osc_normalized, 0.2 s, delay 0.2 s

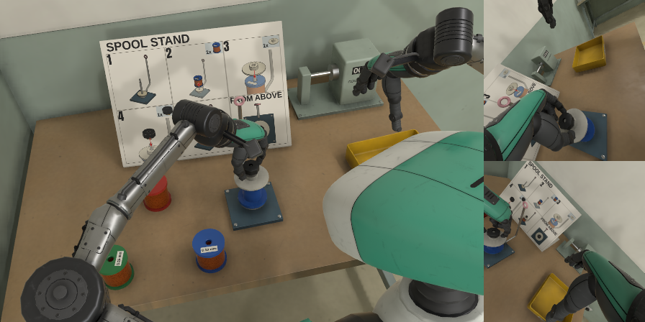R 471 -160 251, 0 0 -100, 100 0 0, 96, tips 15 -12 123, 21 106 124, 4 106 125, -13 107 122, -28 104 102. L 540 71 130, 0 -1 -100, -44 90 -1, 22, tips 15 -21 124, 15 -73 126, 7 -44 74, -10 -40 66, -22 -39 60. Base. Camera -39 310 795, 65 -25 -72, -40 -91 -5

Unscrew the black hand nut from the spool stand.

[0.000, 0.000, 0.000, 0.000, 0.000, 0.000, -1.00, 0.000, 0.000, 0.000, 0.000, 0.000, 0.000, 0.000, 0.000, 0.000, 0.000, 0.000, 0.000, 0.000, 0.000, 0.000, 0.000, 0.000, 0.000, 0.000, 0.000, 0.000, 0.99, 0.000, -0.024, -0.005, 0.006, 0.042, -0.008, 0.000, 0.000, -0.013, 0.000, 0.000, 0.000, -0.001, 0.000, -0.006, 0.000, 0.000, 0.000]
